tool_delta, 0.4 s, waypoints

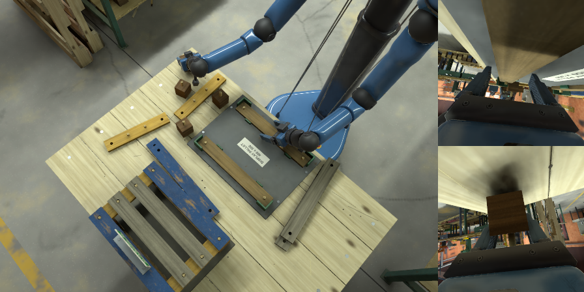R -157 1276 989, -34 62 71, -90 0 -43, 57. L 221 1298 624, -54 65 53, -71 0 -71, 81. Base. Camera 1328, 0 92 39, 100 0 0

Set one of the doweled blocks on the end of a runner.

R478467438489500492490 L474499477 B500500500
